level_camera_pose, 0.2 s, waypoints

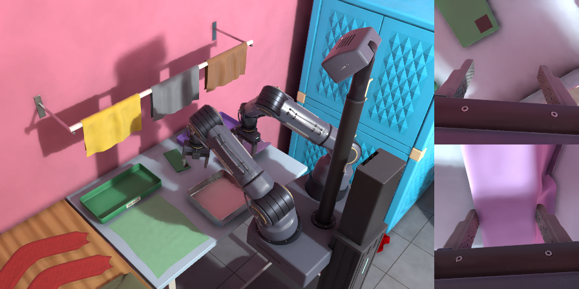R 156 1297 1490, 0 100 -1, -67 1 74, 72. L -74 1282 1379, -10 99 10, 99 10 -2, 82. Base. Camera 1351, 1 65 76, 100 -2 0
R539824623500600499433501574072 L481820595490599510599510498082 B500500500

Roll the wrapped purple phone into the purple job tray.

R538819623500600499432501574066 L481821595
